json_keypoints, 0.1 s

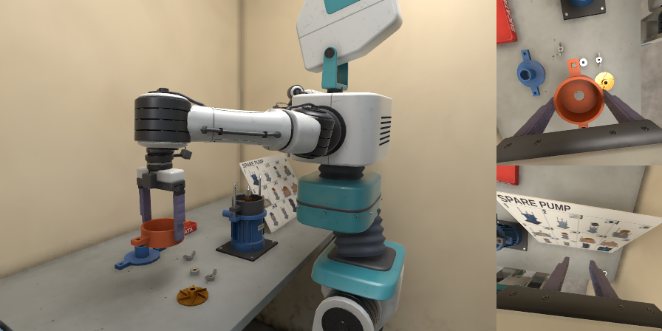R 352 -385 289, 0 0 -100, 0 -100 0, 50. L 414 321 154, 0 0 -100, -100 2 0, 110. Base. Camera -190 880 457, 51 -84 -16, -85 -52 1
{"right": {"points": [351.7, -385.1, 409.4, 352.1, -350.0, 289.5, 352.0, -420.0, 289.4]}, "left": {"points": [414.4, 320.9, 273.7, 349.3, 322.1, 153.9, 478.9, 319.0, 153.5]}, "base": [0.0, 0.0, 0.000]}

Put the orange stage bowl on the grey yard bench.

{"right": {"points": [351.7, -385.0, 409.4, 351.9, -350.2, 289.4, 351.9, -420.1, 289.5]}, "left": {"points": [421.9, 361.8, 238.7, 362.0, 363.1, 118.7, 481.7, 360.5, 118.7]}, "base": [-0.1, 0.0, 0.000]}
